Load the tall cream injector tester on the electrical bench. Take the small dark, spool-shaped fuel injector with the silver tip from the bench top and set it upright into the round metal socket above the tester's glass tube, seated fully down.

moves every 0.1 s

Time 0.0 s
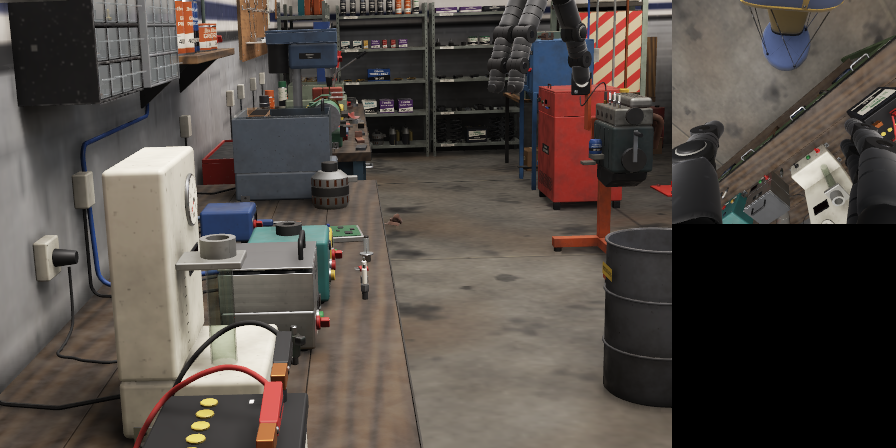C513 R571521576500600500429500429152t500408677i515590678m485590678e665424635

R500499498t500501500i500499500m500499500
R498501500t500509500i500491500m500491500
R495505503500501500500t500512500i500488500m500488500
R489510508501503500500t500511500i500489500m500489500
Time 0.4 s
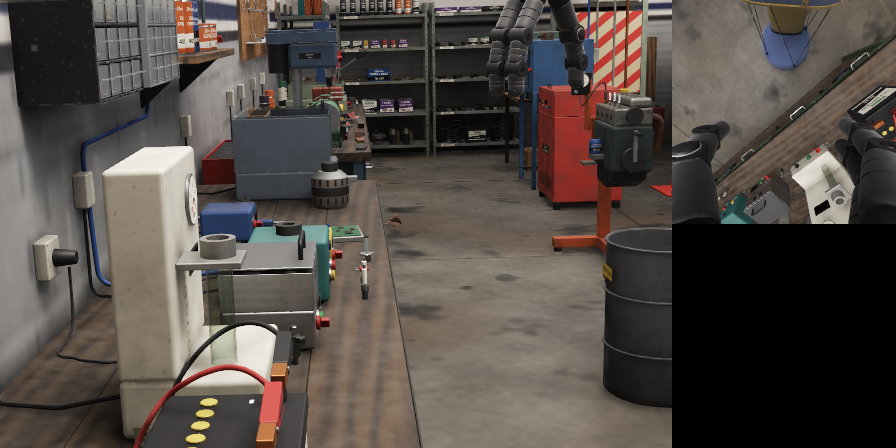C513 R569523578500600500429500430139t500418677i515580679m485580679e665425635

R484516514501505500500t500509499i500490499m500490499
R479522519501507501500t500507500i500489500m500489500
R474527524502508501500t500506500i500489500m500489500e481514510
R471530526502510501500t500506500i500489500m500489500e478514509
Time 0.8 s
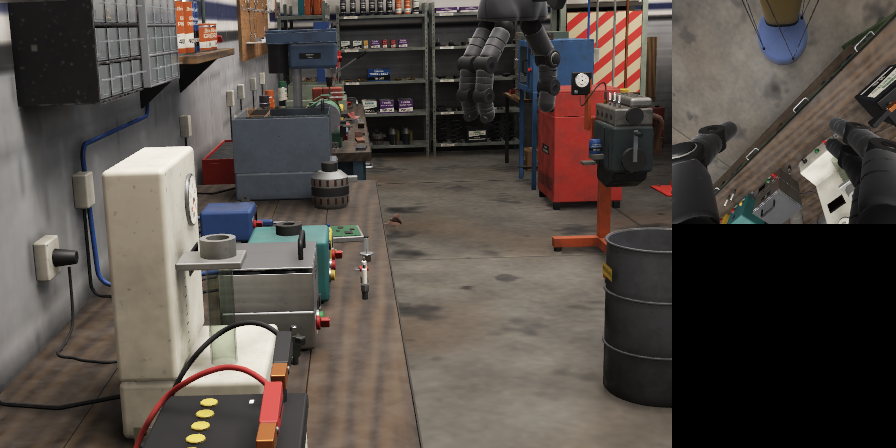C513 R560533587500600501422501438118t500427677i515568678m485568678e657429638

R470532528503511501500t500507500i500489500m500489500e475516510
R470532528503512502500t500507500i500489500m500489500e475519511
R469532528503513502500t500508500i500489500m500489500e475520510
R469532529503513502500t500508500i500488500m500488500e474521509
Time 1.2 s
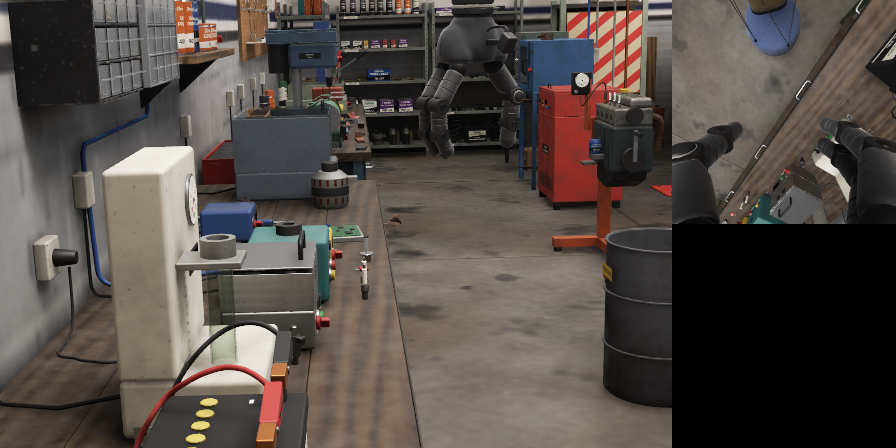C513 R547547600500600504412502453097t500435677i515555678m485555678e646436642

R469532529503514502500t500509500i500488500m500488500e474521509
R469532529503514502500t500509500i500488500m500488500e473522508
R469532528503515502500t500509500i500495500m500495500e473522507
R469533528504515502500t500509500i500495500m500495500
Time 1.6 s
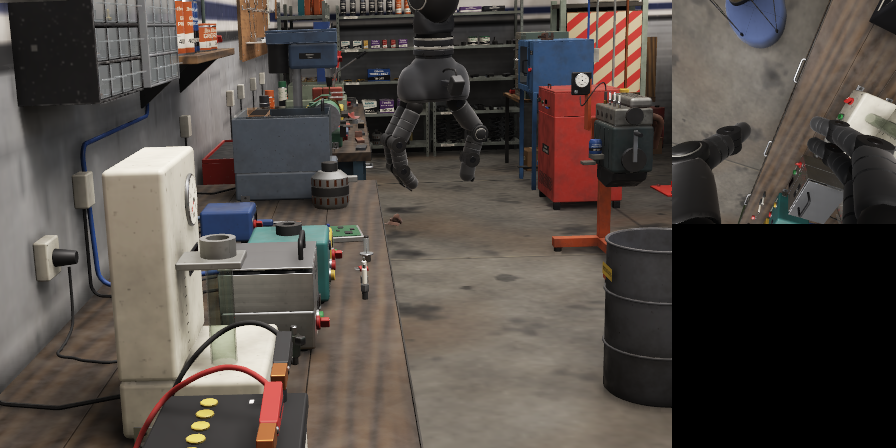C513 R534561613500600507404502473075t500446677i515543678m485543678e634445644

R469532528504515502500t500510500
R469532529504515502500t500506500i500499500m500499500
R469532529503515503500t500503499i500495499m500495499e472525503
R469532529503515502500t500503500i500499500m500499500
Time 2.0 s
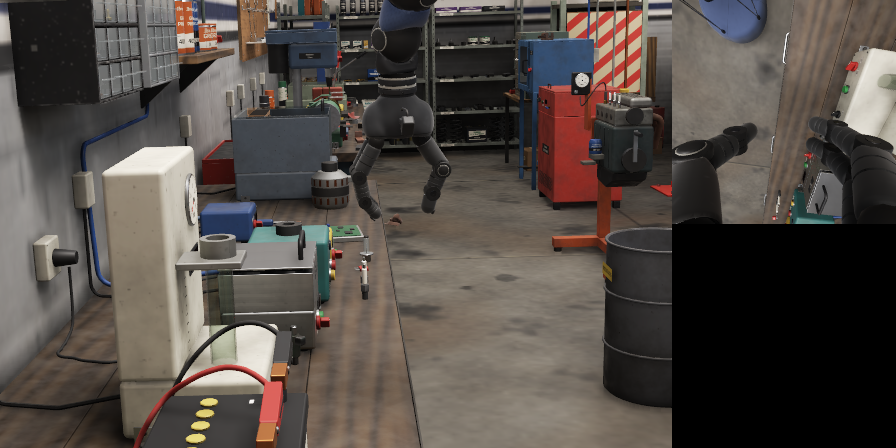C513 R521575626500599511400501494064t500453677i515540678m485540678e622455645

R469531529504515502500t500503499i500497499m500497499
R469532528504515502500t500509499i500494499m500494499
R468532528504514502500t500502500i500499500m500499500e470530498
R469533529503514502500t500501501i500502501m500502501e470531497
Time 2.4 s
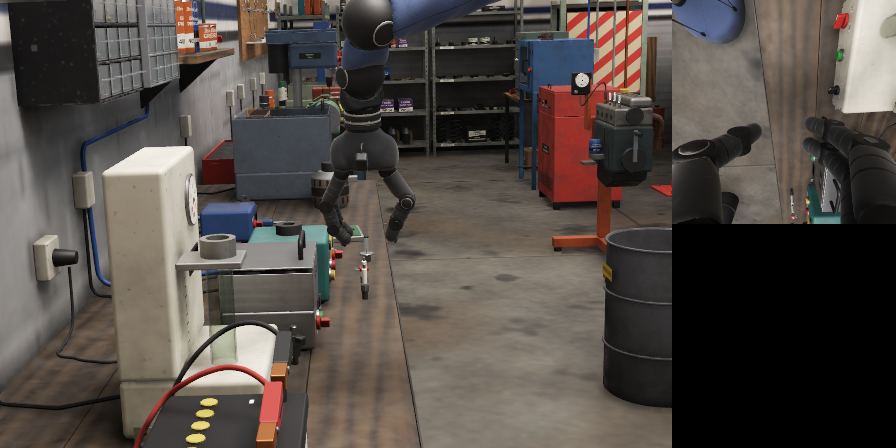C513 R508589638502599515401500515056t500459676i515537678m485537678e609466645

R468532529503513502500t500499501i500504501m500504501e469532495
R468533529503513502500e469535494
R468534527503512502500e468537492
R468535525503511502500e467539490
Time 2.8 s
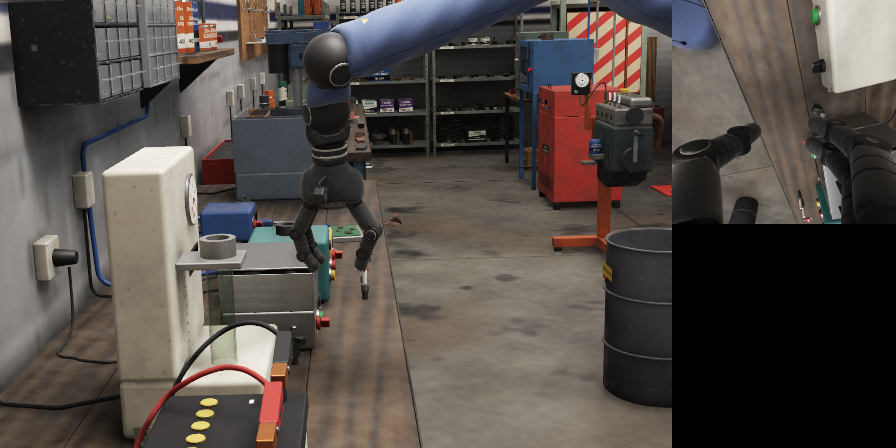C513 R495603651504599516406498533059t500458677i515540678m485540678e596480642

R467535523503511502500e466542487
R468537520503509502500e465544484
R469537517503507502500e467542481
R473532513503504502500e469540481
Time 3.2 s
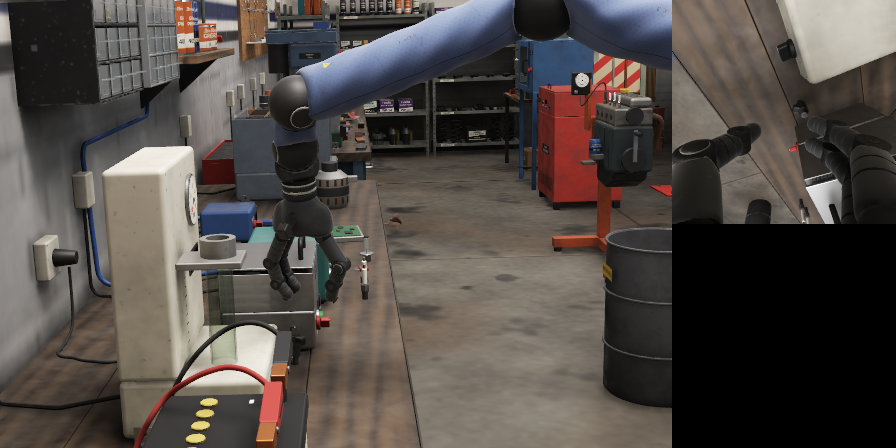C513 R483617659505598518410497544059t500458677i515540678m485540678e582496635

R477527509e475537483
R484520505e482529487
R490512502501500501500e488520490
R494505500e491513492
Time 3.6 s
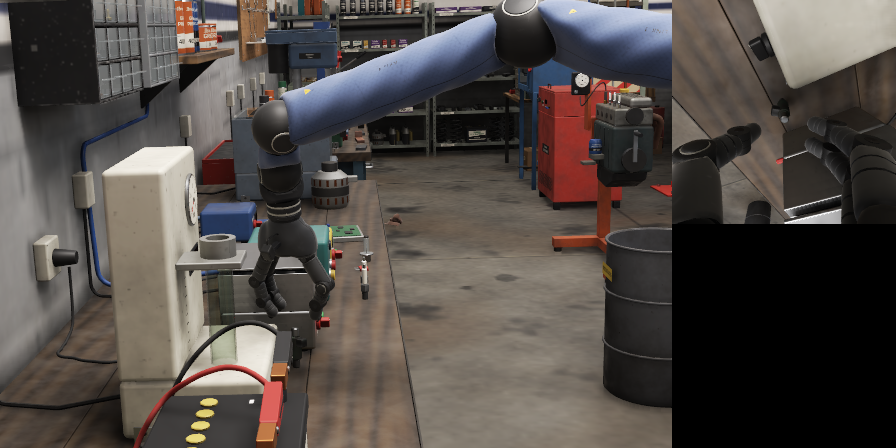C513 R475627662505598519411495545059t500458677i515540678m485540678e575506630

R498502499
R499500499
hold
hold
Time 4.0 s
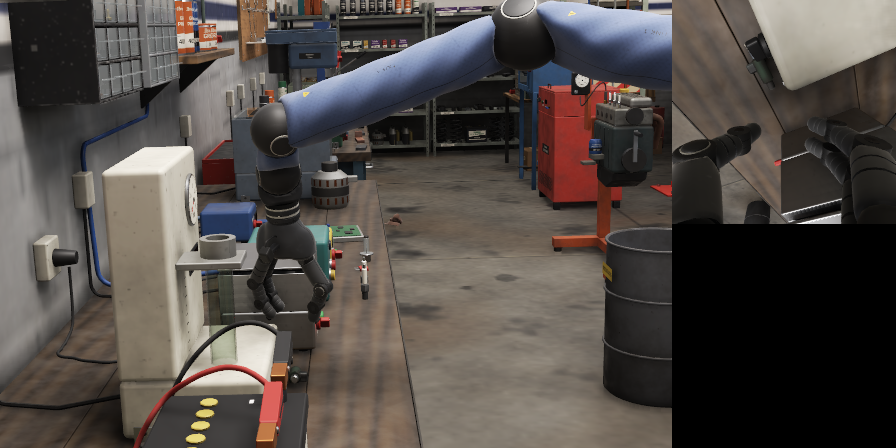C513 R475628662504598519411495545059t500458677i515540678m485540678e574507629

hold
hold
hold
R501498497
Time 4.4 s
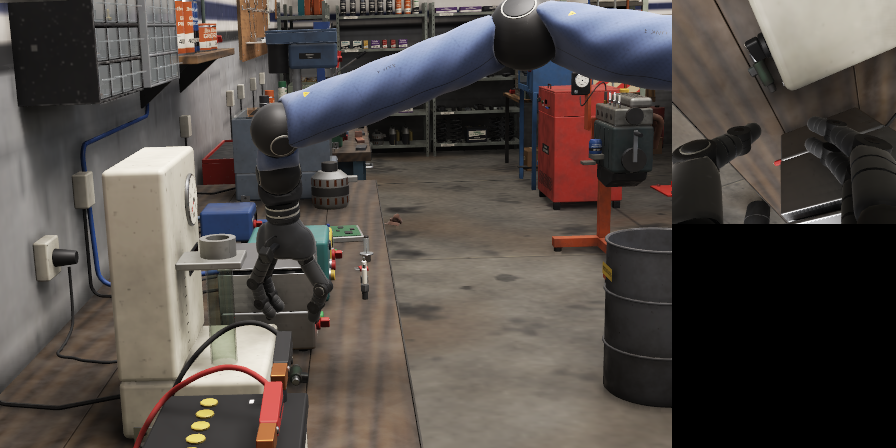C513 R475628662504598520411495545059t500458677i515540678m485540678e574507629

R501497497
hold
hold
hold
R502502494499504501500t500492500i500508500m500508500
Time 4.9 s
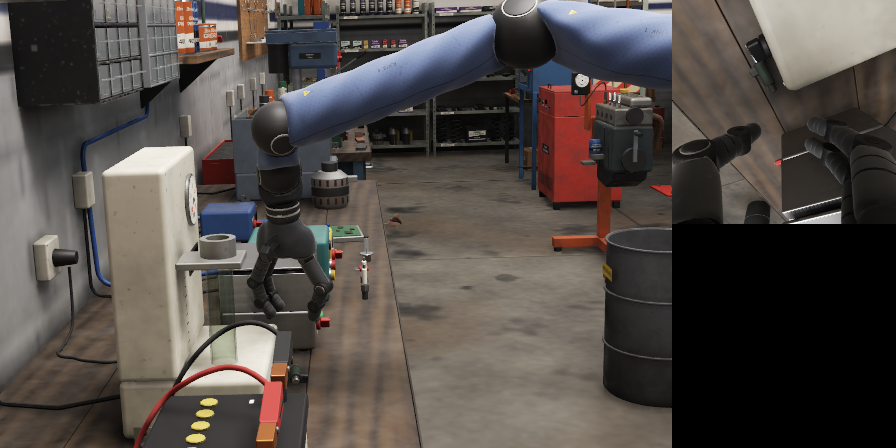C513 R475627662504598520411495545059t500458677i515540678m485540678e575507629

R504506489497508502500t500489500i500511500m500511500
R506508486495512503500
R506509485494515504500
R506509485494517505500
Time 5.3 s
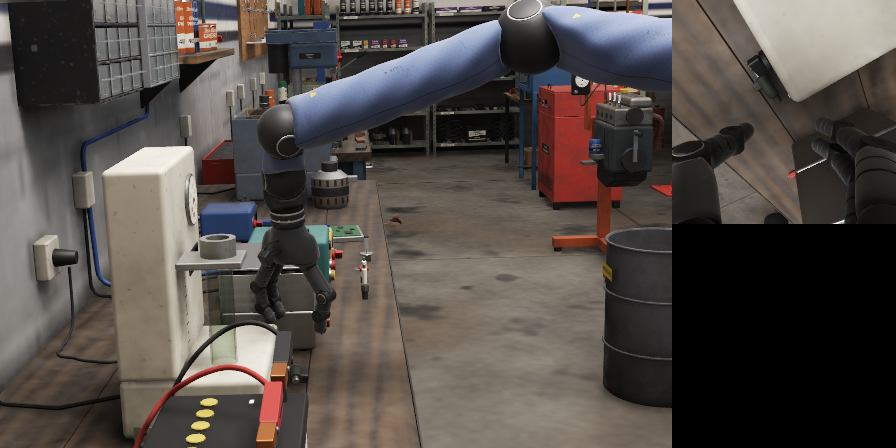C513 R476631657503599513419494559080t500448677i515550678m485550678e578510635

R506510484494517505500
R505510486494517505500e512514516
R503511487493517505500
R502514488493517505500
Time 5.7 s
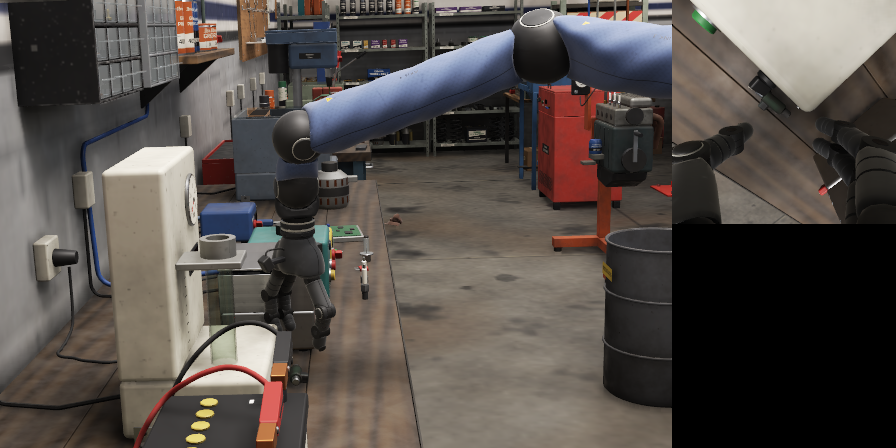C513 R478635652498600506435495576081t500448677i515551678m485551678e584514643

R502518489494516505500
R500521491496511504500
R497522493497506502500
R496519495e495528498
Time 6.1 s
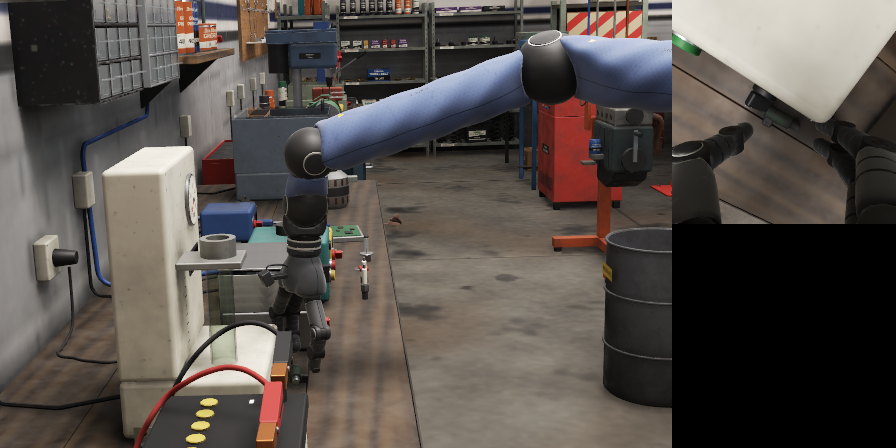C513 R478643649493600499451497587081t500448677i515551678m485551678e588523647

R496514497e495525498
R498510498
R498507498
R499503499
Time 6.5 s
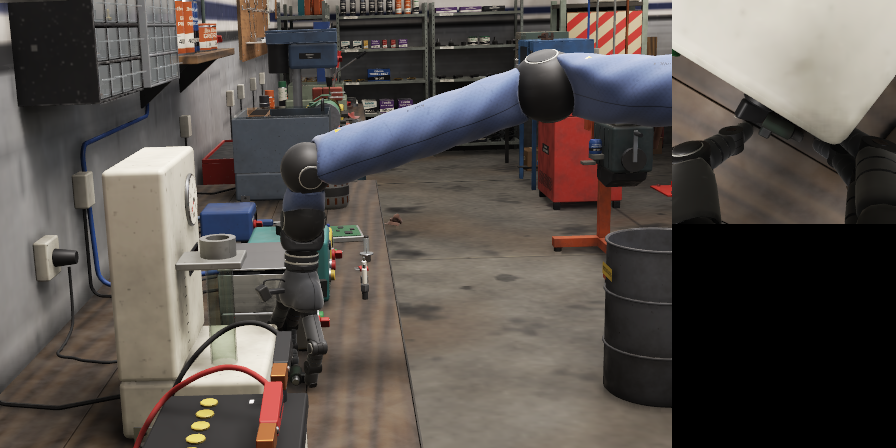C513 R477650648493600498452498588081t500448677i515551678m485551678e587530647

hold
R500501498
hold
hold
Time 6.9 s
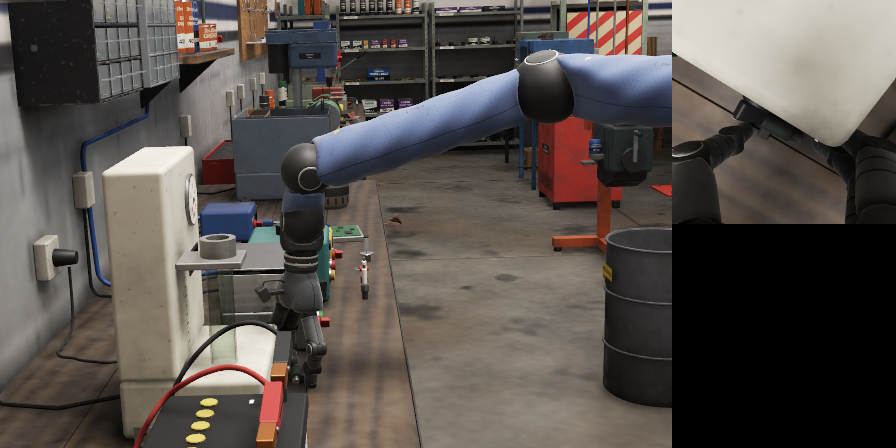C513 R477650648493600498452498588081t500447677i515551678m485551678e587530646

Rt500509500m500494500
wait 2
Rt500503500m500498500
Rt500500499m500501500
Rt500498500
hold
Rt500501500
Rm500501500
Rm500499500
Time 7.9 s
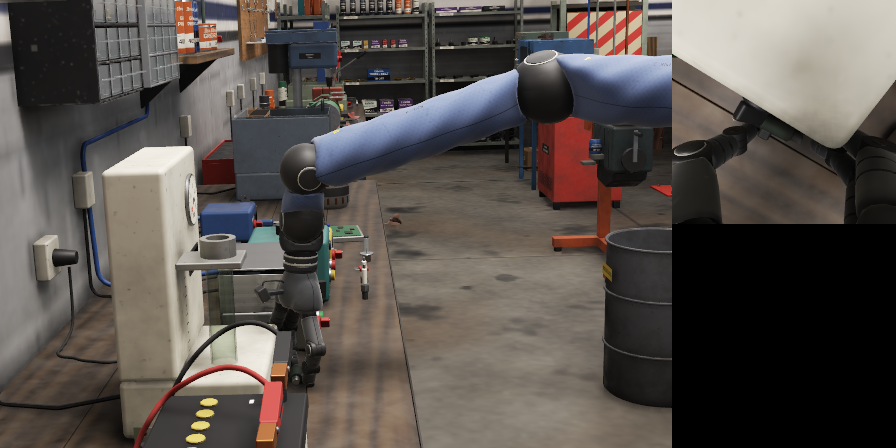C513 R476650648493600498452498588073t500453676i515551678m485547678e586530646

Rm500498500
Rm500497500
Rm500496500
R501499499
R501498499
Rt500502500
Rt500504500m500497500
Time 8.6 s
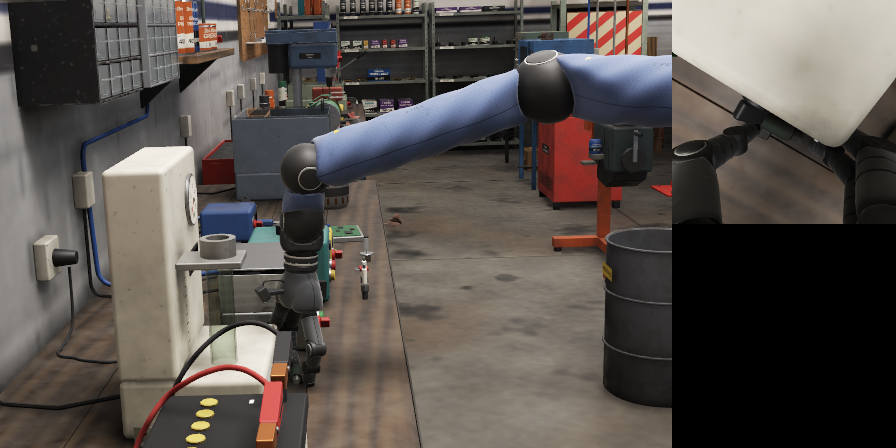C513 R476650648493600498452498588071t500454676i515551678m485544678e587530646

hold
Rt500503500
hold
Rm500495500
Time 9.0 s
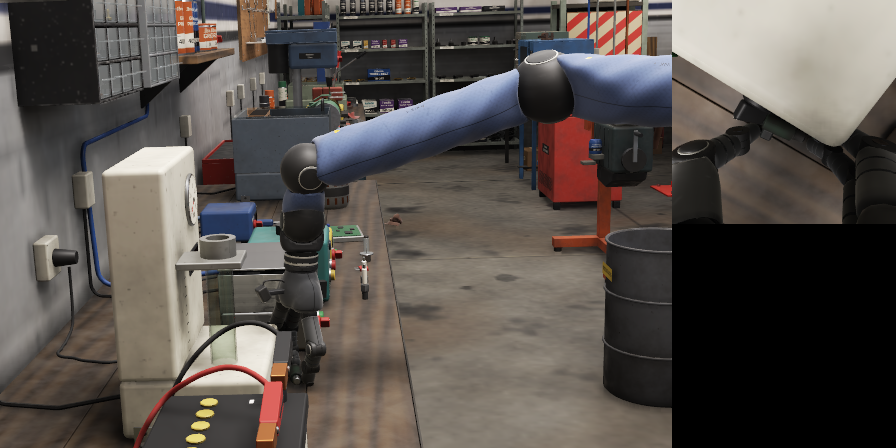C513 R477650648493600498452498588067t500457677i515551678m485542678e587530646

Rm500494500
hold
Rm500494500
Rm500494500
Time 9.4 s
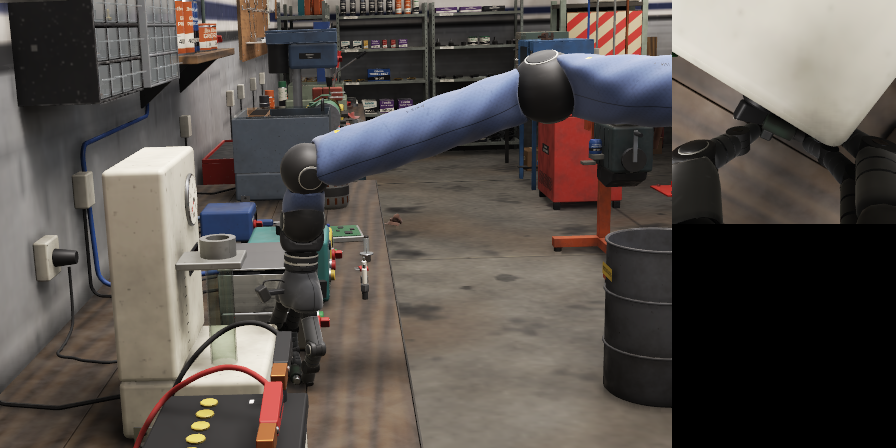C513 R477650648493600498452498588064t500457677i515551678m485537678e587530646

hold
Rt500501500m500494500
Rt500502500
Rm500494500
Rt500504500m500494500
Rt500505500m500493499
Rm500492498
R500499498500501500500
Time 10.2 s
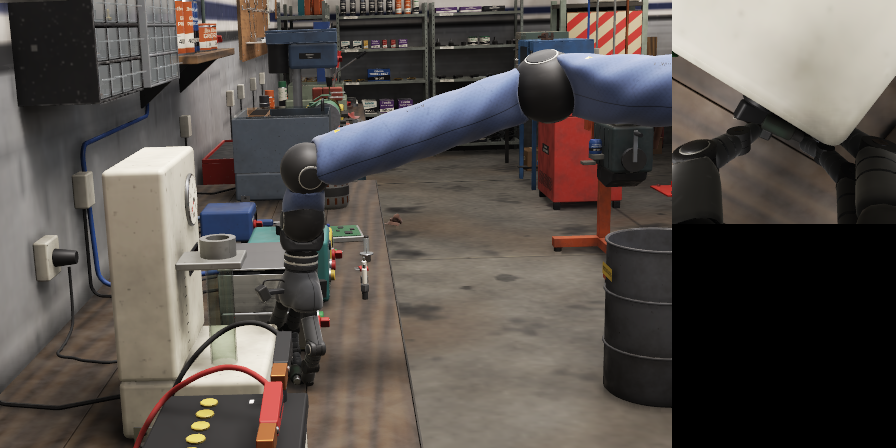C513 R477650648493600498452498587061t500458677i515551678m485532679e587530646

hold
hold
R506497500
R512495501
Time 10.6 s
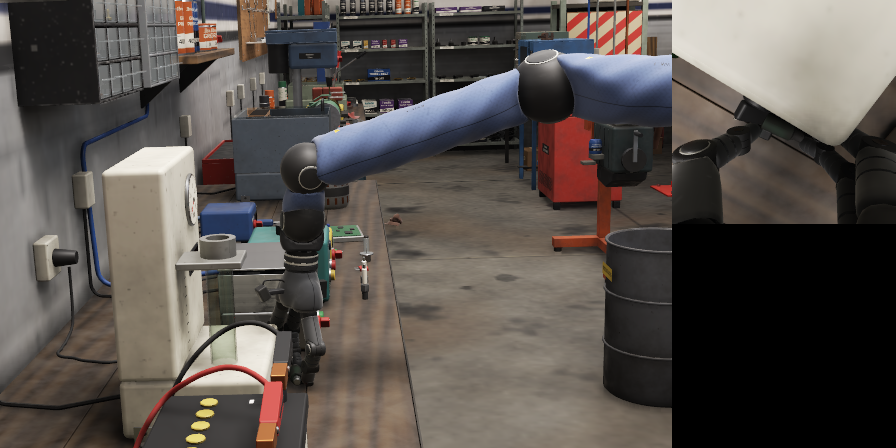C513 R477650648493600498452498588061t500457677i515551678m485532679e587530647

R520494504
R527494506
R532496509
R533498509e526496521
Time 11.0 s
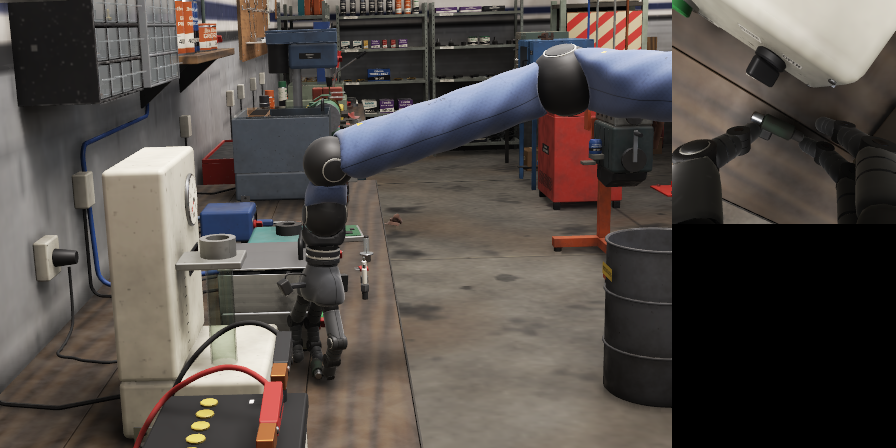C513 R488648651492600499452497588061t500457677i515551678m485532679e598528656

R529501507
R523502505
R516504502
R510502502
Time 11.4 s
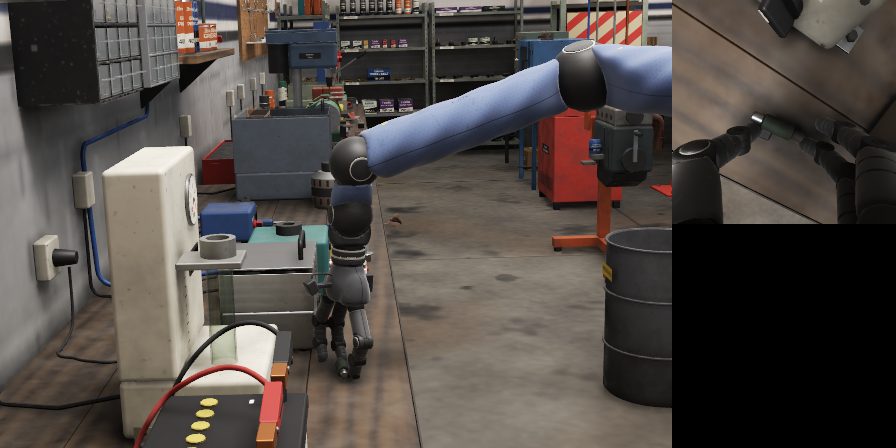C513 R497649654492600499452498588061t500457677i515551678m485532679e606527662

R505501500
R503500499
hold
hold
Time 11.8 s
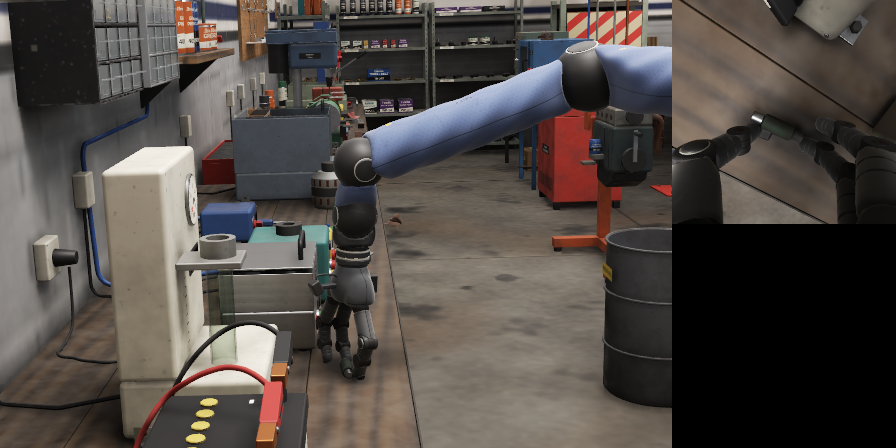C513 R499650654493600498452498588061t500457677i515551678m485532679e607527663

R500499499
hold
Rt500501500m500499500
Rt500501500
Rt500499500i500501500m500501500
Rt500498500i500503500m500502500
Rt500497500i500504500m500503500
Rt500496500m500504500
Ri500500499m500504500
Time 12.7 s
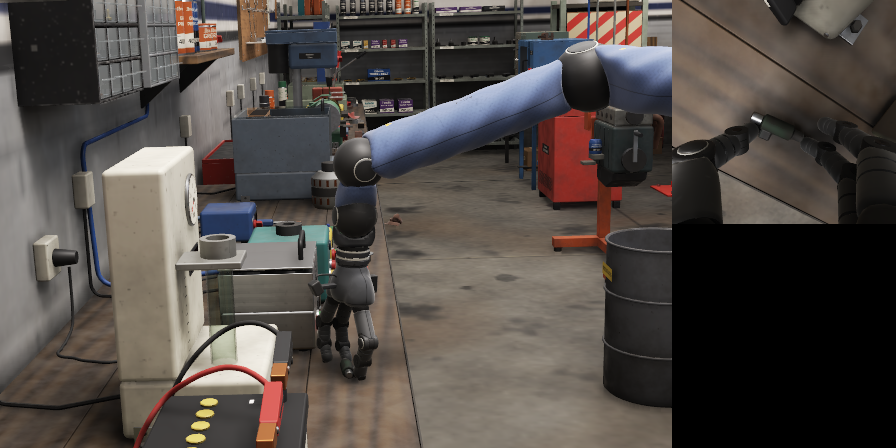C513 R499650654493600498452498588067t500454677i515554678m485534678e607527663

Ri500497500m500504500
Ri500495500
Ri500493501m500502500
R500498499i500494500
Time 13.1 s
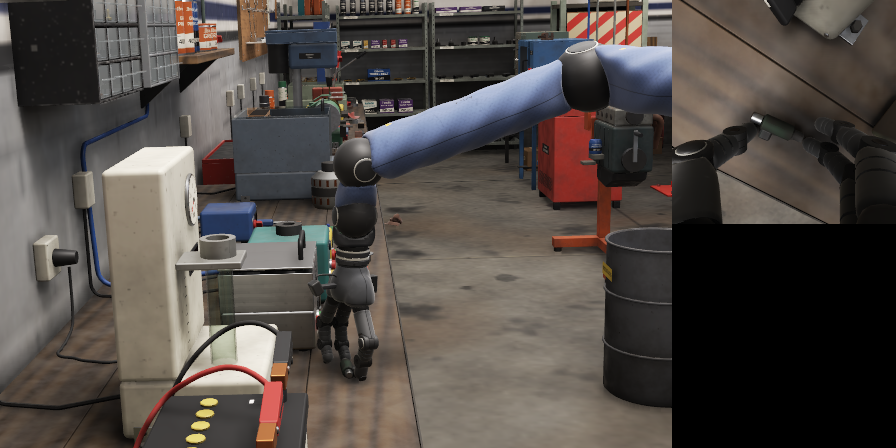C513 R499650654493600498452498588068t500452677i515549678m485537678e607527663

R500494498
R501489498500499500500m500503500
R501488498501493500500m500509500
R500491498501487500500t500501500m500508500
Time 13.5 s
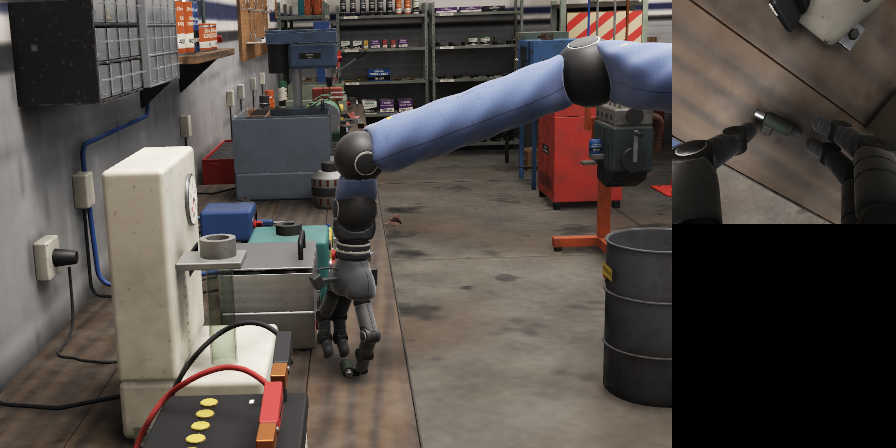C513 R499647654493600499447497585069t500452677i515546678m485542678e608525663

R500493497501484499500t500501499
R500493498501483499500
R500493498501482499500e492491494
R500494498501482499500e494490495
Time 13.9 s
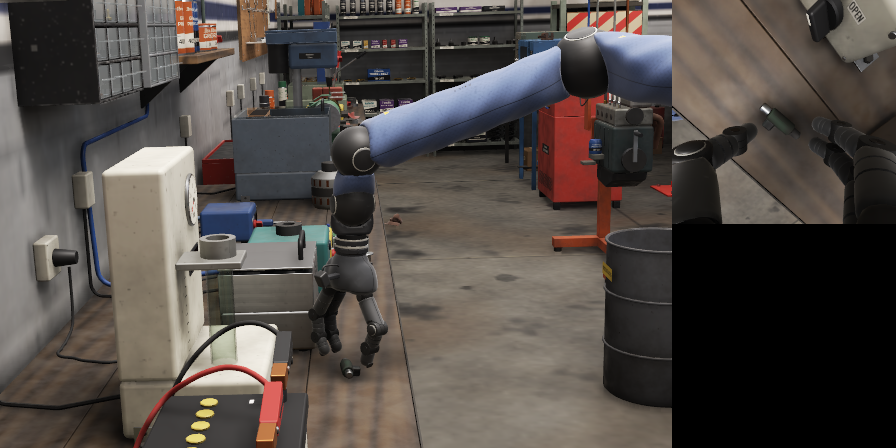C513 R499645654494600498427497568070t500453676i515546678m485545678e606521662

R501495497501482499500e494492495
R501495496501482499500e494493495
R500495496501481499500e491493493
R500496496501481499500e491494493
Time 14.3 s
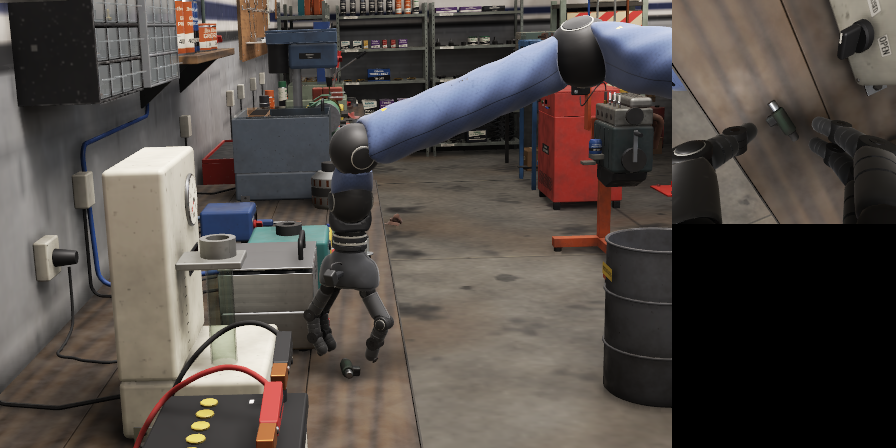C513 R499643653496600498411497546070t500453676i515546678m485546678e604517660

R501496495501482499500e493494494
R501496495501482499500
R501497495501482499500
R501498495501482499500
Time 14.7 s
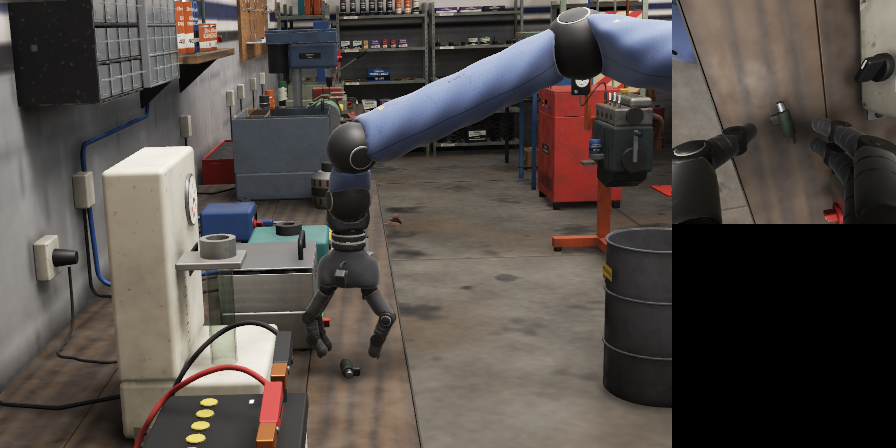C513 R500642652498600499403498525070t500453676i515546678m485546678e602513658

R501498494501482499500
R501497494501482500500
R501498494501482500500e494492494
R501498494501482499500
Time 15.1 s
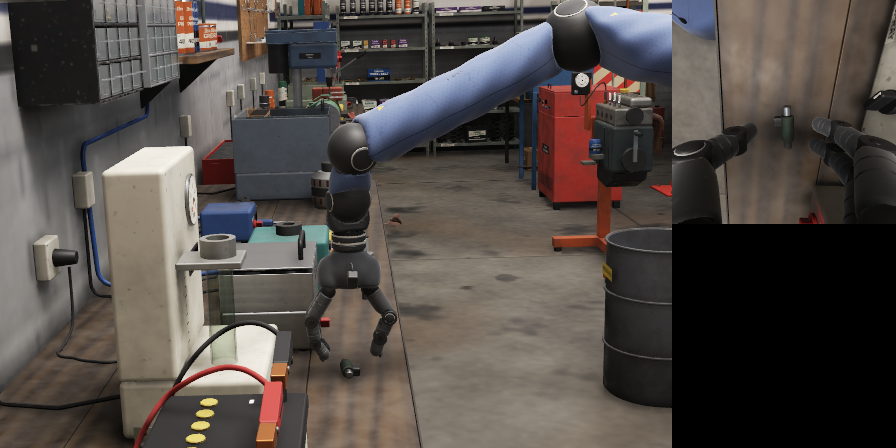C513 R500642650498600499400498498070t500453676i515546678m485546678e601510656

R501498493501483499500
R501499493501485499500
R501498495501490500500
hold
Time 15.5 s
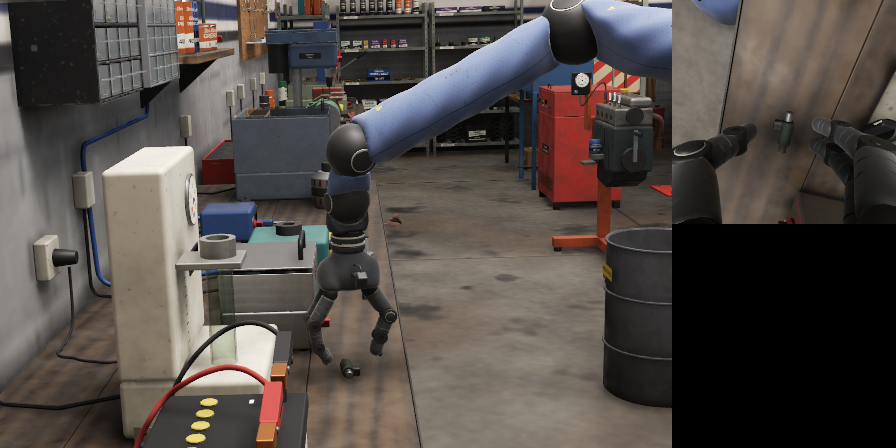C513 R500642648499600501403500476070t500453676i515546678m485546678e599507654

hold
hold
R500504499t500504500i500496500m500496500
R500508500499500499500t500512500i500488500m500488500
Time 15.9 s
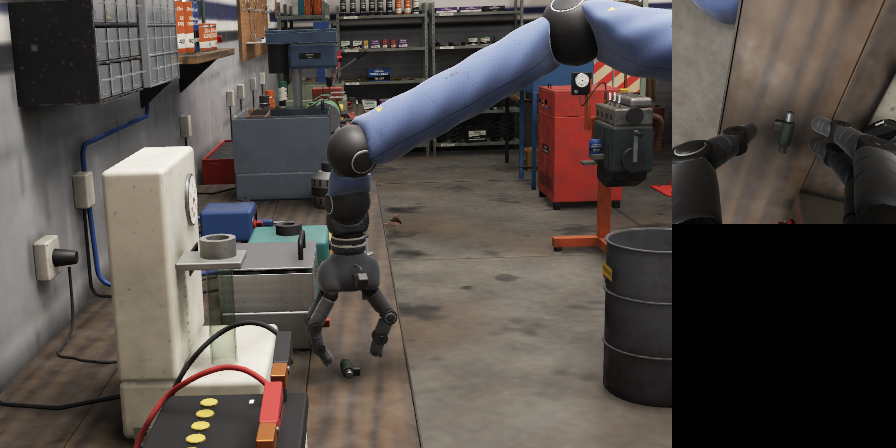C513 R501643648500600500403500477067t500455676i515544678m485544678e599507654

R500513500499499499500i500488500m500488500
R500514499t500501500i500499500m500499500
R501513499t500504499i500496499m500496499
R501509499t500503500i500496500m500497500
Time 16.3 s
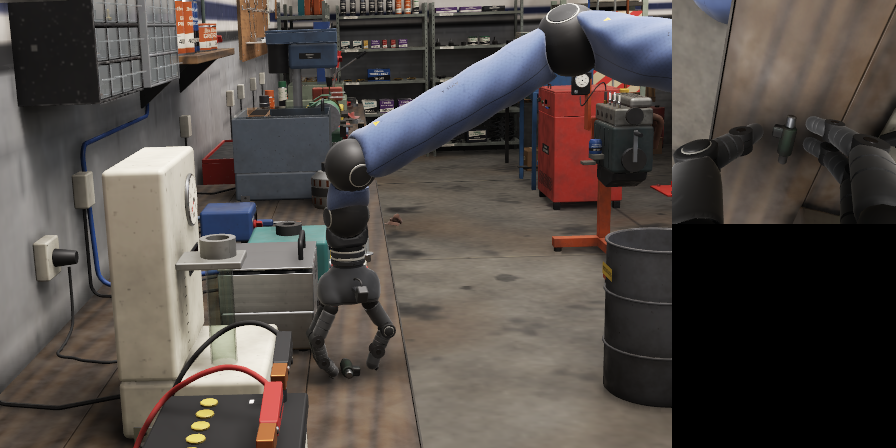C513 R501649648501600499403500476052t500462676i515537678m485537678e598512654

R500506498i500496499m500495499
R500504498t500507499i500495499m500494499e495505497
R500502498t500501500i500499500m500499500
Rt500503499i500498500m500497500
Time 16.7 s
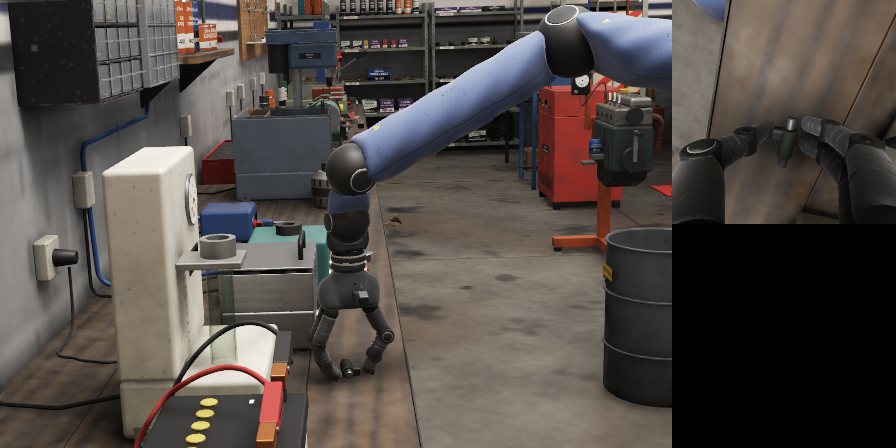C513 R501651648500600500403500476042t500468676i515532677m485532677e597512654

Rt500505499i500495500m500495500
Rt500506499i500494499m500494499
Rt500506499m500493499
Rt500508499i500494499m500491499
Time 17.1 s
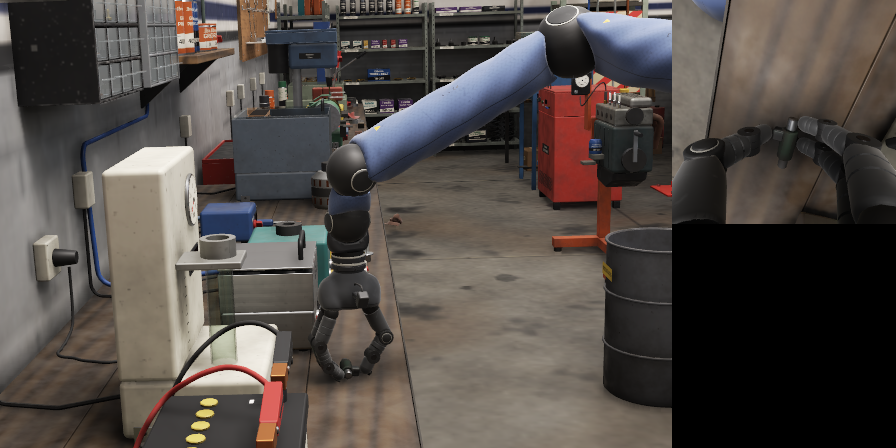C513 R501651648500600500403500476031t500473675i515527677m485527677e597512654

Rt500508498i500494499m500492499
Ri500493499m500493499
Rt500507498i500493499m500492499
hold
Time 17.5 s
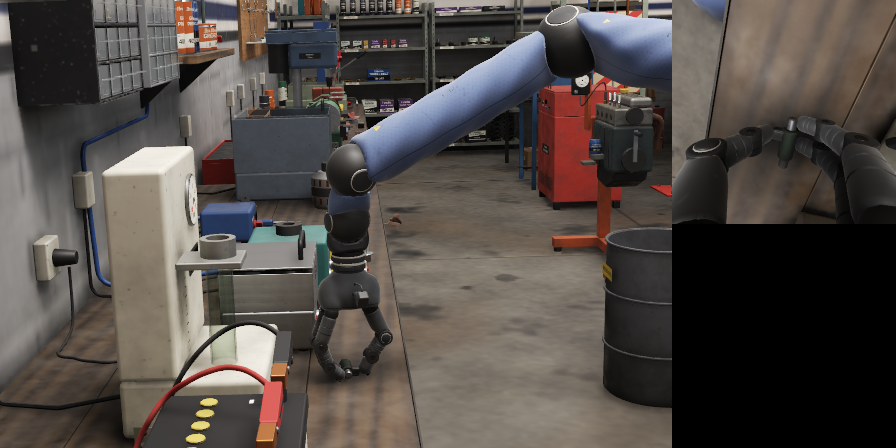C513 R500651648500600500403500476028t500475675i515525677m485525677e597512654

hold
R501496499t500508498
R501491499
R502484499
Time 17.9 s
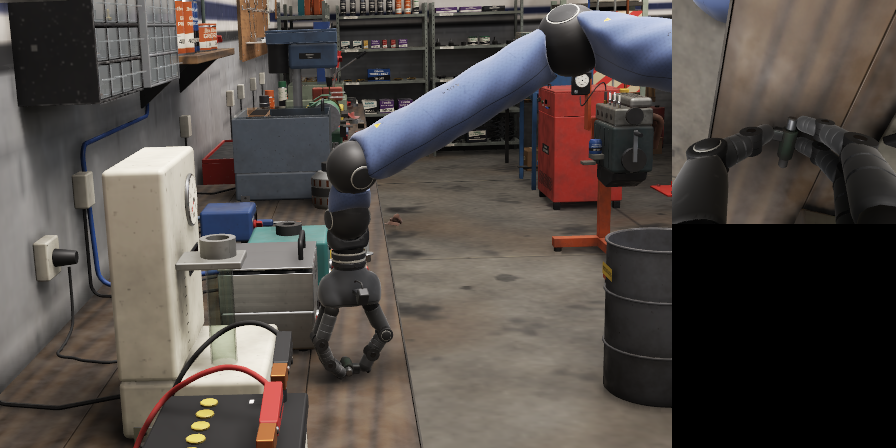C513 R501649648500600500403500476027t500475675i515525677m485525678e598512654

R504478498t500509498i500493498m500492498
R509471498
R513468498e511480504
R509472497498501500500e509484503
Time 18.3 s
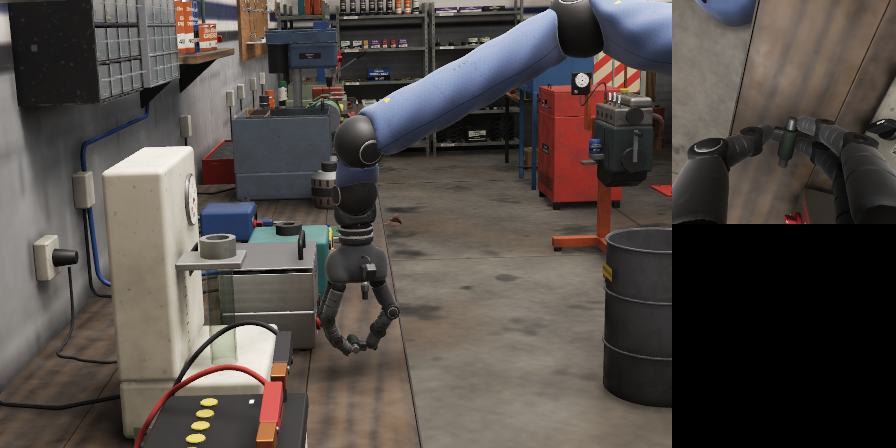C513 R504639648500600500403500476027t500476676i515525677m485525678e603504656

R502480494496501501500i500492498m500491497
R496480491494503502500
R494474488491505503500
R493467486488507505500
